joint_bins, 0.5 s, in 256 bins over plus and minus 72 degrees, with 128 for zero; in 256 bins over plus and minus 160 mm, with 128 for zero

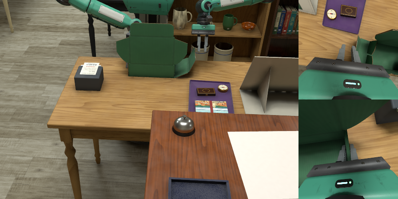R joints 95 17 -119 117 -134 76 -74, 536 -24 35, 57 -3 -82, 10 -99 11, 14. L joints 90 77 -95 137 59 -75 71, 484 336 136, 47 5 -88, 11 -99 1, 20. Torso joints 570. Base. Camera 2074 331 954, -80 -13 -58, -16 99 0

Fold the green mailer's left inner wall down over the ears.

125 128 126 126 125 126 128 27 123 120 124 125 120 130 136 46 121 128 128 128
